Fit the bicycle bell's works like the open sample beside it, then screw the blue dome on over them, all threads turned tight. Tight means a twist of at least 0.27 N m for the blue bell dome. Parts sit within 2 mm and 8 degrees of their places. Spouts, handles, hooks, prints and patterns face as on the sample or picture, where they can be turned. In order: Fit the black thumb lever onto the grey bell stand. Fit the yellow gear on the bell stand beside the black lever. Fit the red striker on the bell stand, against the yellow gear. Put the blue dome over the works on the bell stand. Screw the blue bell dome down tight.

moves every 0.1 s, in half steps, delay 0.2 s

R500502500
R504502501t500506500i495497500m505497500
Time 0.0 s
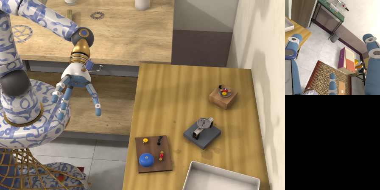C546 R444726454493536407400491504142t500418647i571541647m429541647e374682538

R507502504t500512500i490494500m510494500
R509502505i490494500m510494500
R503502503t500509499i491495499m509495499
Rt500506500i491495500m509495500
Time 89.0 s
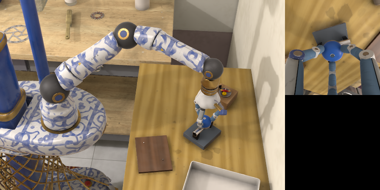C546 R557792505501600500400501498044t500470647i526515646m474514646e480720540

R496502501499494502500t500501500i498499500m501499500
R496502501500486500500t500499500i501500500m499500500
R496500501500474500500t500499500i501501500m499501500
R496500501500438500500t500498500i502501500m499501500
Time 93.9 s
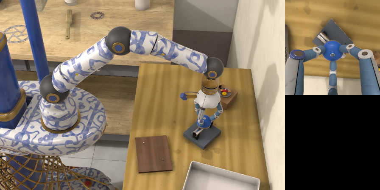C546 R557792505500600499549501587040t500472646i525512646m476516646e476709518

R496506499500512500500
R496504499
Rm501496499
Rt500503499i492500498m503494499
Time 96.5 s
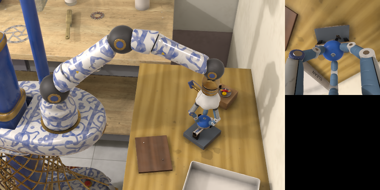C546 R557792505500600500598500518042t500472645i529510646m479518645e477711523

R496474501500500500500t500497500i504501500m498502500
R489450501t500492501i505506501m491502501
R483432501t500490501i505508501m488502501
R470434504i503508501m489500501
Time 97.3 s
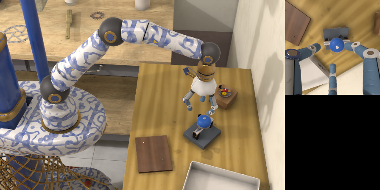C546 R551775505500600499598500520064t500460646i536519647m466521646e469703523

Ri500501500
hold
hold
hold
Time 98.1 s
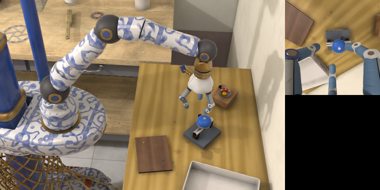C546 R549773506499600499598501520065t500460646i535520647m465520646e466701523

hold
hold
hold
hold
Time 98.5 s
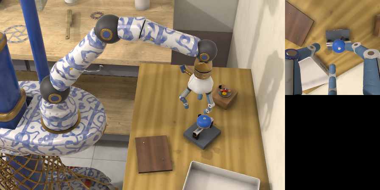C546 R549773506499600499598501520065t500460646i535520647m465520646e466701523

done
